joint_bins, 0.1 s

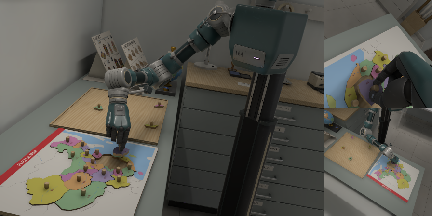R joints 27 30 -31 91 61 -72 -38, 528 -98 77, -3 -2 -100, 44 90 -3, 1, tips 15 35 125, 16 58 126, 7 44 65, -10 41 58, -22 41 52. Torso joints 778. Base. Camera 1081 677 564, -63 -70 -33, -76 63 14

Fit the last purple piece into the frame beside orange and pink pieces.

132 125 125 121 130 126 120 0 128 128 128 128 128 128 128 128 128 128 128 128 128 128 128 128 128 128 128
